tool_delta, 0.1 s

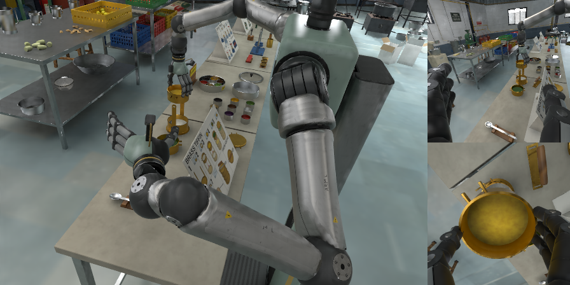R -117 649 1317, 1 100 0, 74 -1 -67, 104, tips 0 -62 146, 23 56 147, 0 60 147, -23 56 148. L -130 389 569, -25 7 96, 95 19 24, 126, tips 0 76 145, 23 -74 147, 0 -74 147, -23 -74 147. Base. Camera 888, 5 59 81, 100 -9 0

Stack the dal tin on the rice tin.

R501500513497499499485t500530500i500486501m500479501r500486501 L500500500500500500500 B500500500
